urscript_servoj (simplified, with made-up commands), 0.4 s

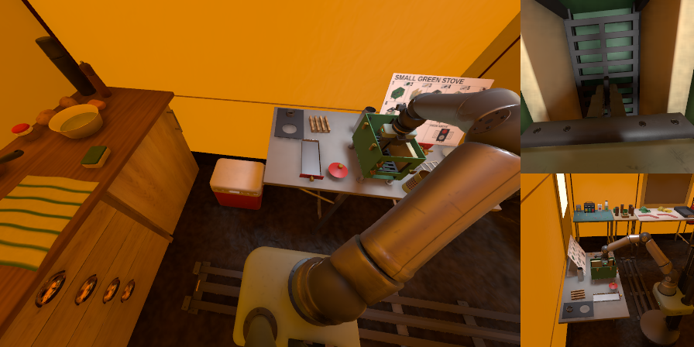R joints 47 42 28 84 -19 54 -18, 582 -282 108, 11 1 -99, 4 -100 -1, 8. Torso joints 387. Base. Camera 4 160 667, 56 8 -82, 13 -99 0
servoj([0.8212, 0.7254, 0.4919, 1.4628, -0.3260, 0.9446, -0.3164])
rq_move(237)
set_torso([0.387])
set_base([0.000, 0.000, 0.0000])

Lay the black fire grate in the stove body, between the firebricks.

servoj([0.8259, 0.7220, 0.4944, 1.4706, -0.3230, 0.9329, -0.3192])
rq_move(196)
